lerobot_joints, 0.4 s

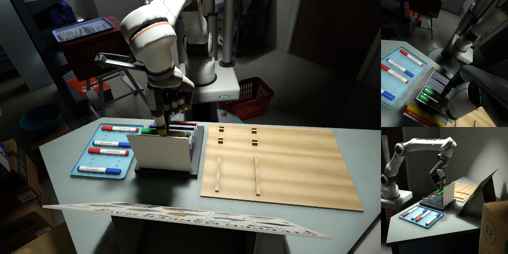R joints 11 33 56 -54 140 127, 638 -134 135, 31 -7 -95, -93 19 -32, 3, tips 21 48 176, 22 83 178, 9 63 92, -14 59 82, -31 59 74. Torso joints 340. Base. Camera 1128 -48 593, -73 -2 -69, 4 100 -7
{"j1.pos": 10.8, "j2.pos": 33.4, "j3.pos": 56.3, "j4.pos": -54.0, "j5.pos": 139.8, "j6.pos": 127.1, "grip.pos": 2, "thumb_x.pos": 21.3, "thumb_y.pos": 48.4, "thumb_z.pos": 176.4, "index_x.pos": 22.3, "index_y.pos": 83.2, "index_z.pos": 178.3, "middle_x.pos": 9.2, "middle_y.pos": 62.9, "middle_z.pos": 92.0, "ring_x.pos": -14.3, "ring_y.pos": 59.2, "ring_z.pos": 81.8, "little_x.pos": -30.9, "little_y.pos": 58.6, "little_z.pos": 74.2, "t1.pos": 340.3, "forward.pos": 0.0, "left.pos": 0.0, "turn_left.pos": 0.0}

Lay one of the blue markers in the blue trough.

{"j1.pos": 10.8, "j2.pos": 33.0, "j3.pos": 55.5, "j4.pos": -56.4, "j5.pos": 142.6, "j6.pos": 124.4, "grip.pos": 4, "thumb_x.pos": 21.4, "thumb_y.pos": 47.7, "thumb_z.pos": 176.4, "index_x.pos": 22.2, "index_y.pos": 83.4, "index_z.pos": 178.4, "middle_x.pos": 9.1, "middle_y.pos": 62.8, "middle_z.pos": 91.7, "ring_x.pos": -14.8, "ring_y.pos": 59.9, "ring_z.pos": 81.9, "little_x.pos": -30.0, "little_y.pos": 57.8, "little_z.pos": 74.9, "t1.pos": 340.4, "forward.pos": 0.0, "left.pos": -0.1, "turn_left.pos": 0.0}
